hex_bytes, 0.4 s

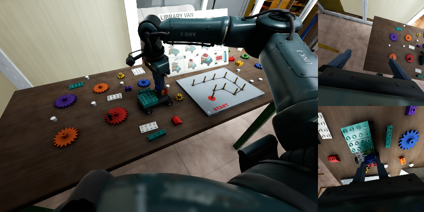R 2 318 432, 13 99 7, -50 0 87, 30. L -505 59 65, -24 83 51, 91 1 41, 110. Base. Head -24 46. Camera 399, 0 72 70, 100 0 0

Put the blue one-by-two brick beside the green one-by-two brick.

80E8008287EB6FF803D30800800800800800800000800800800800800
